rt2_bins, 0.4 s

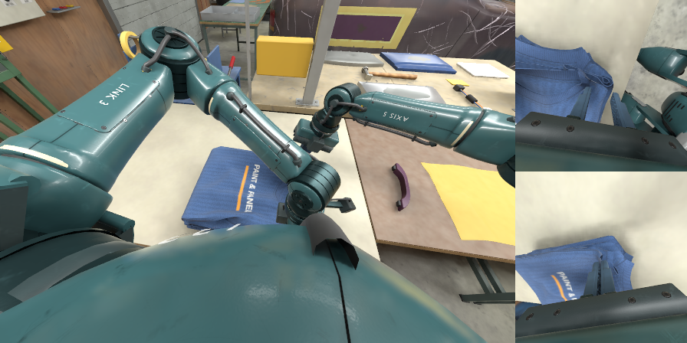R 494 12 936, -4 27 -96, 14 -95 -28, 2. L 264 -12 911, 0 1 -100, -99 -15 0, 36. Base. Head 18 52. Camera 101 23 1339, 59 19 -79, 31 -95 0

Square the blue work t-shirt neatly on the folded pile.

0 128 128 128 128 128 128 255 128 128 128 128 128 127 187 128 128 128 128 128
